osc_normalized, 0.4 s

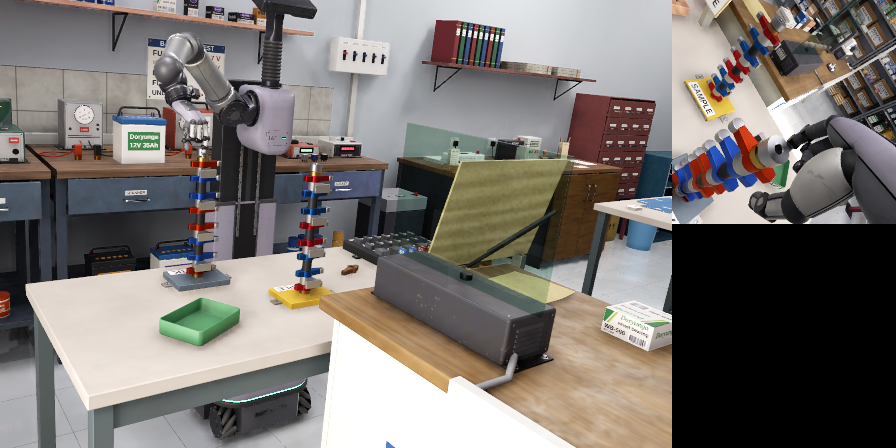R 516 -466 345, 0 0 -100, 97 26 0, 32, tips 13 11 104, 12 74 105, 5 37 62, -8 34 55. Base. Camera 1915 -1071 586, -77 58 -26, 58 81 10

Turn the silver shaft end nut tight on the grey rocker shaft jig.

[-0.081, -0.006, -0.003, 0.000, 0.000, 0.000, 0.57, 0.000, 0.000, 0.000, 0.000, -0.032, -0.004, 0.000, 0.000, 0.000, 0.000, 0.000, 0.000, 0.000, 0.000, 0.000]
